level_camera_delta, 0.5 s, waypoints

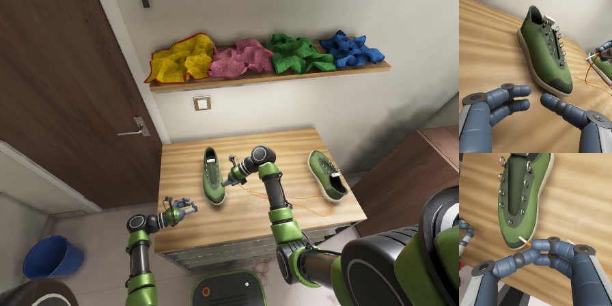R 7 778 411, -27 95 14, 84 16 51, 0, tips 0 -2 126, 12 3 129, -12 2 129. L -171 839 346, 50 50 71, 85 -41 -32, 13, tips 0 16 129, 12 -15 131, -12 -15 131. Base. Camera 1787, 0 80 60, 100 0 0

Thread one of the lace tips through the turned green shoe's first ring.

R471510507503497504500t500509494i500492495m500493496 L500500500500500500501t500500500i500500500m500500500 B500500500
